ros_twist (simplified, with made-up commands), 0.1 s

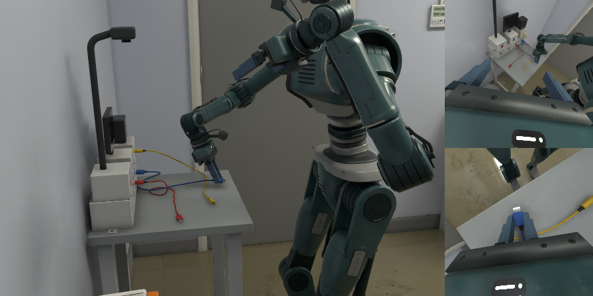R 340 -192 30, -36 13 -92, 32 95 1, 20. L 316 280 447, 45 -74 -50, -84 -54 3, 110. Base. Camera 554 1237 576, -15 -94 -29, -99 17 -2

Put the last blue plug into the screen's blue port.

right_twist: {linear: {x: 0.030, y: 0.010, z: 0.073}, angular: {x: 0.00, y: 0.01, z: -0.75}}
right_gripper: {position: 0.000}
left_twist: {linear: {x: 0.000, y: 0.000, z: 0.000}, angular: {x: 0.00, y: 0.00, z: 0.00}}
left_gripper: {position: 0.110}
cmd_vel: {linear: {x: 0.000, y: 0.000}, angular: {z: 0.00}}
